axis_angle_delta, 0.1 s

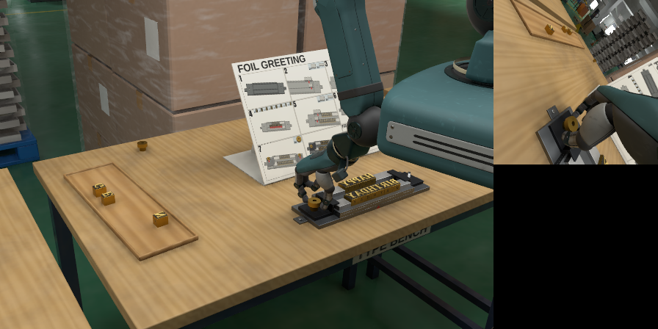R 386 -56 890, 1 -17 -99, 100 4 0, 18, tips 15 24 124, 15 69 125, 7 43 74. Base. Camera -173 787 1450, 60 -67 -43, -74 -67 1

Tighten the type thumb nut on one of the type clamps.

position: 0.0 0.0 0.0; gripper: 1.3; thumb: 0.0 0.3 0.0; index: 0.0 -0.5 0.0; middle: 0.0 0.0 0.0
base: 0.0 0.0 0.0
